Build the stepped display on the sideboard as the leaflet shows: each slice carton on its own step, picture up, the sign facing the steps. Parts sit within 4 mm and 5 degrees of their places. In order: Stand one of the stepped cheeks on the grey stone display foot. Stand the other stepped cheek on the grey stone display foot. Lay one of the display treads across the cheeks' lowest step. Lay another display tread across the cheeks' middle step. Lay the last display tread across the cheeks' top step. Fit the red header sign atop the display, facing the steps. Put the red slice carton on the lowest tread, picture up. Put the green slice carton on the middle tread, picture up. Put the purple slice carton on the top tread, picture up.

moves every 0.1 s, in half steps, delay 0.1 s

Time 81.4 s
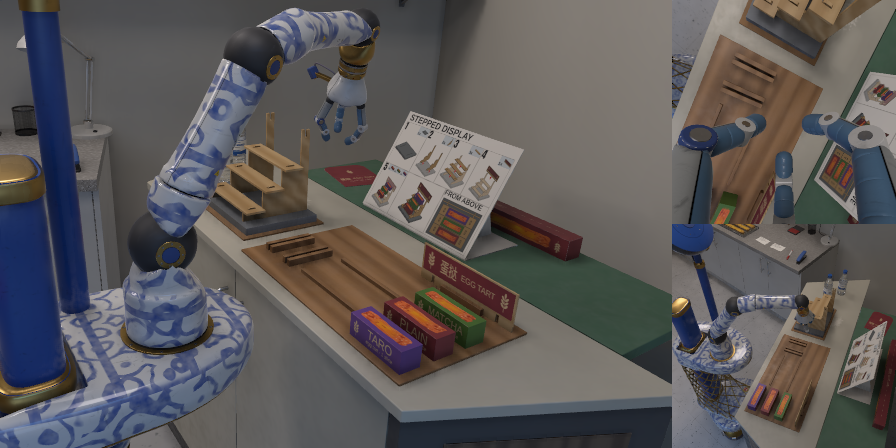C523 R509592599485595526586500551039t500472647i524514646m476514646e473539515

B502446499
B501451499
B501456499
B502462499
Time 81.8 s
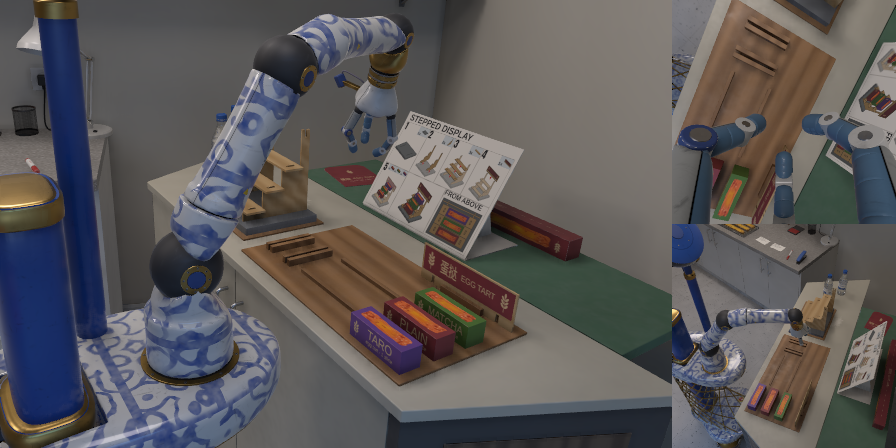C523 R523592580485595526586500550039t500472647i524514646m476514646e487539496

B502468499
B501475500
B500483500
B500490500
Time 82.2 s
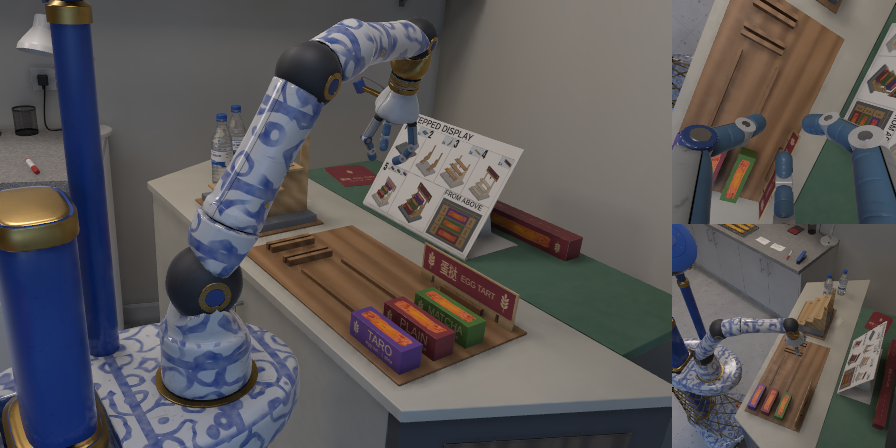C523 R532592569485595526586500550039t500472647i524514646m476514646e495539485

hold
hold
hold
hold
